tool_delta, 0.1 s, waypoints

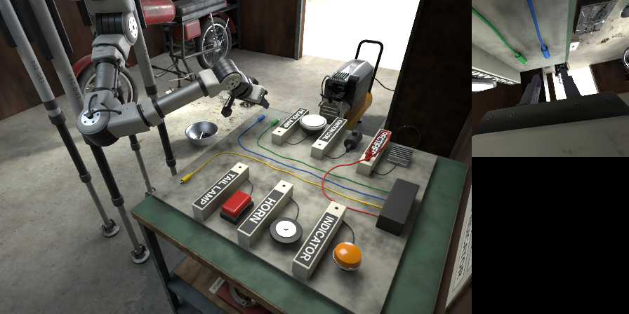R 50 475 904, 42 70 57, -81 0 59, 40. Base. Camera 558, -4 61 79, 100 6 0

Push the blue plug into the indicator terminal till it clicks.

R505500505499501500500 B500500500
